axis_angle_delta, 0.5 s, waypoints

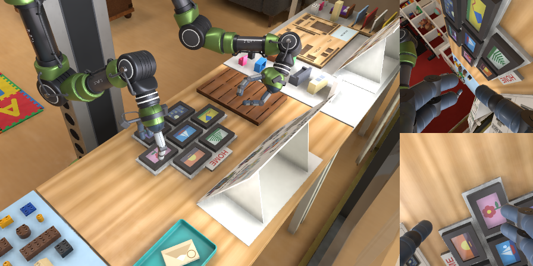R 443 -180 139, -3 1 -100, -93 36 3, 78, tips 0 -48 145, 12 47 147, -12 47 147. L 524 178 133, -43 -83 -37, 70 -4 -72, 19, tips 0 19 145, 12 -18 147, -12 -17 147. Base. Camera 924 -625 839, -41 57 -71, 79 61 4

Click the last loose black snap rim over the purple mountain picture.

right position: 0.9 -0.8 0.4; rotation: -0.45 -0.39 -0.80 0.8; gripper: 7.7; thumb: 0.0 0.0 0.0; index: 0.0 0.0 0.0; middle: 0.0 0.0 0.0
left position: 0.0 0.0 0.0; rotation: 0.56 -0.50 -0.66 0.2; gripper: 1.9; thumb: 0.0 0.0 0.0; index: 0.0 0.0 0.0; middle: 0.0 0.0 0.0
base: 0.0 0.0 0.0
